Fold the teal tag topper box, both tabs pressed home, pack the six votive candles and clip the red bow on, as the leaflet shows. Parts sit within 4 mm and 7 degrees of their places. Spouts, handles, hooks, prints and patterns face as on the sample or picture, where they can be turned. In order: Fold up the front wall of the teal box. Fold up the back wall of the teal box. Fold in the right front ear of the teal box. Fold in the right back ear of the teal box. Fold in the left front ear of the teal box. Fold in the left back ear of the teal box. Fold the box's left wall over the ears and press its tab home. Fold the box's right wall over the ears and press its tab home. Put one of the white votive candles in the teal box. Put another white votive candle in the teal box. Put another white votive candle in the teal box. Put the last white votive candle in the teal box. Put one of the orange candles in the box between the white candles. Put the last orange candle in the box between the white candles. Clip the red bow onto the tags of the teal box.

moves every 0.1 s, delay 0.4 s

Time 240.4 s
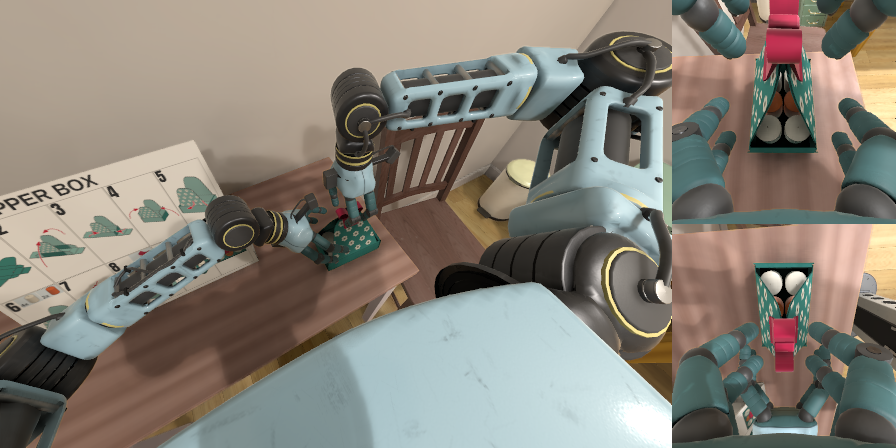C558 R506596318500600500545500411044t518470631i519530631m481530631r481471631e582537321 L493613312564570531544500410099t519558631i519442631m481443631r481558631e402586244 E471557

R515469503 L463480469495500509500
R525476505 L473486476496500507500
R532483507 L485491486
R536489508
R538493509
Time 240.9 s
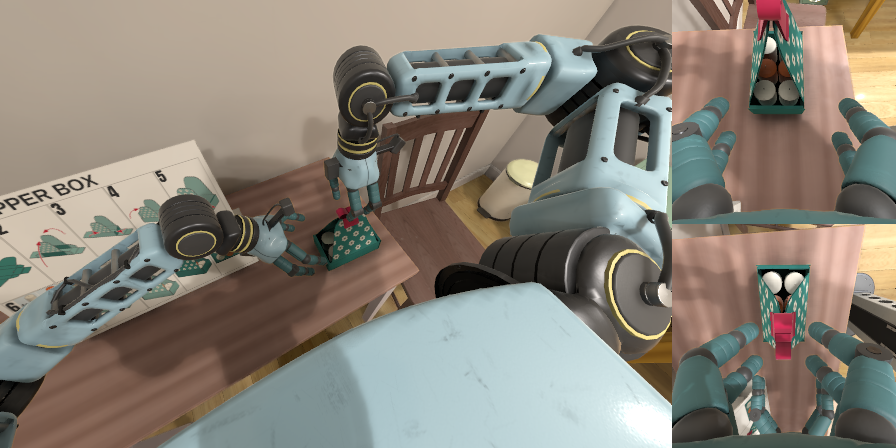C558 R507589318500600500545500411044t518470631i519530631m481530631r481470631e583536320 L480606302557577529545500411099t519558631i519442631m481443631r481558631e394581238 E471557

R539495509
R537496508
R527497505
hold
hold
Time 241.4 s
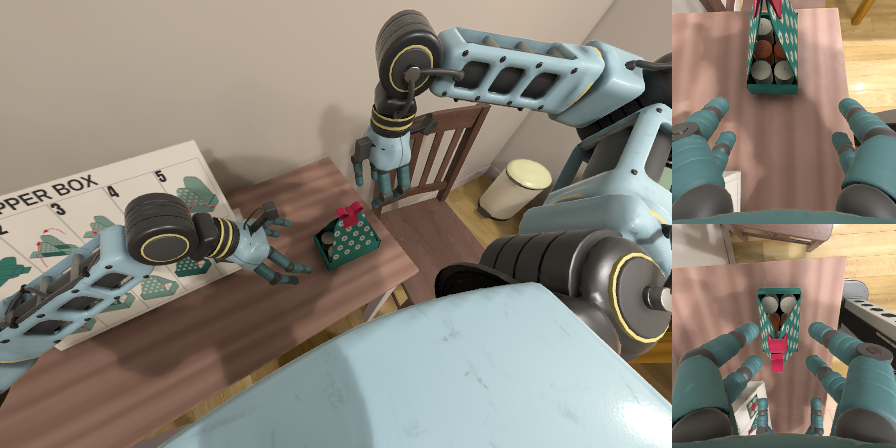C558 R520583322499600500545500411044t518470631i519530631m481530631r481470631e593540313 L475604297553581526545500411099t519558631i519442631m481443631r481558631e389577234 E471557

R501499499
hold
hold
hold
hold
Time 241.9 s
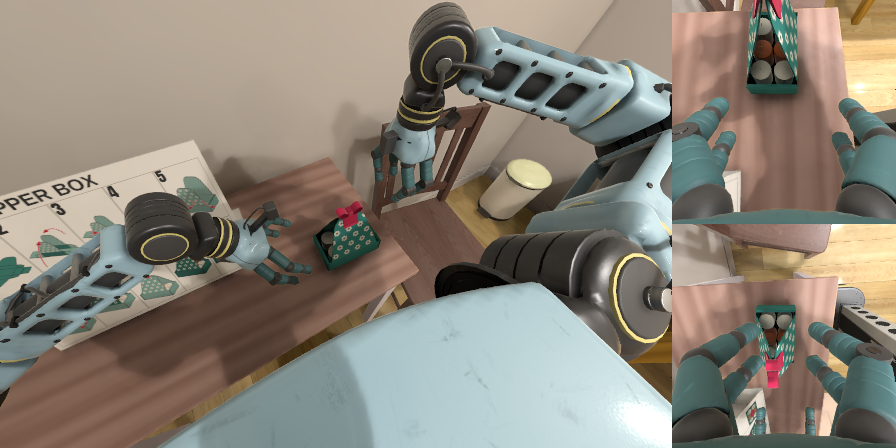C558 R528583324500600500545500411044t518470631i519530631m481530631r481470631e600544306 L475604297553581526545500411099t519558631i519442631m481443631r481558631e389577234 E471557

hold
hold
hold
hold
hold
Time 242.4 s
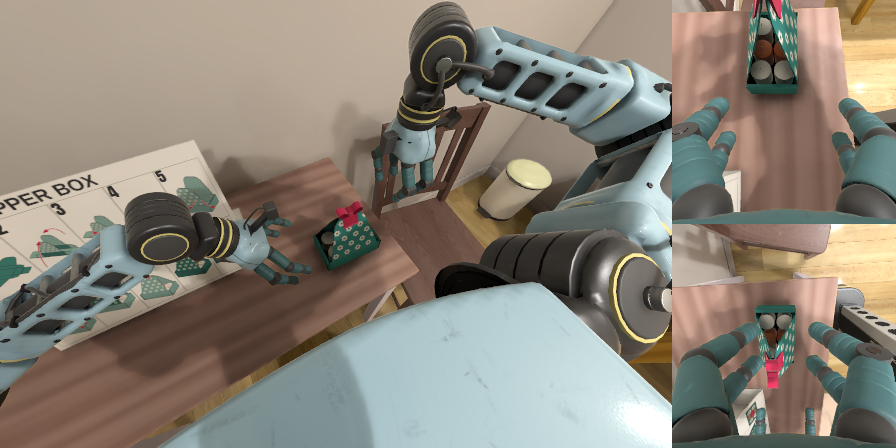C558 R528583324500600500545500411044t518470631i519530631m481530631r481470631e600544306 L475603297553581526545500411099t519558631i519442631m481443631r481558631e389577234 E471557

hold
hold
hold
hold
hold
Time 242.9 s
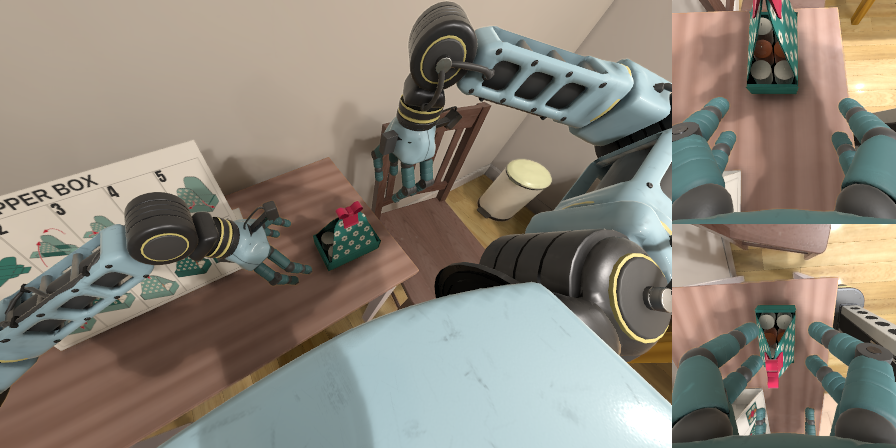C558 R528583324500600500545500411044t518470631i519530631m481530631r481470631e600544306 L475603297553581526545500411099t519558631i519442631m481443631r481558631e389577234 E471557

done
